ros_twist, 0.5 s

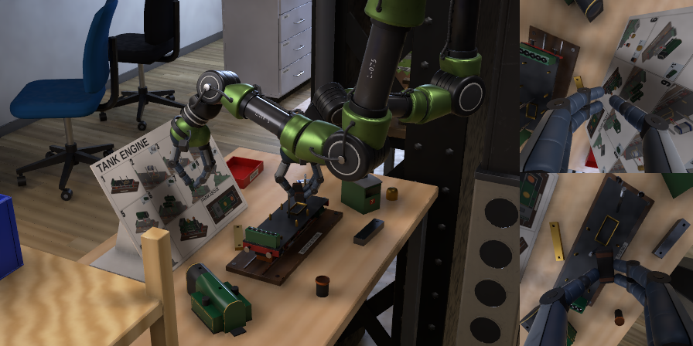R 345 60 1003, 9 -14 -99, -83 -57 0, 17, tips 0 -17 145, 12 17 147, -12 17 146. L 551 190 1042, 0 0 -100, 95 30 0, 7, tips 0 13 145, 12 -12 147, -12 -12 147. Base. Camera -315 1427 1756, 44 -79 -42, -88 -48 -2

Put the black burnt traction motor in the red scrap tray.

right_twist: {linear: {x: -0.003, y: 0.005, z: 0.030}, angular: {x: 0.00, y: 0.00, z: 0.00}}
right_gripper: {position: 0.002}
right_thumb: {thumb_x: 0.000, thumb_y: 0.000, thumb_z: 0.000}
right_index: {index_x: 0.000, index_y: 0.000, index_z: 0.000}
right_middle: {middle_x: 0.000, middle_y: 0.000, middle_z: 0.000}
left_twist: {linear: {x: 0.000, y: 0.000, z: 0.000}, angular: {x: 0.00, y: 0.00, z: 0.00}}
left_gripper: {position: 0.008}
left_thumb: {thumb_x: 0.000, thumb_y: 0.000, thumb_z: 0.000}
left_index: {index_x: 0.000, index_y: 0.000, index_z: 0.000}
left_middle: {middle_x: 0.000, middle_y: 0.000, middle_z: 0.000}
cmd_vel: {linear: {x: 0.000, y: 0.000}, angular: {z: 0.000}}
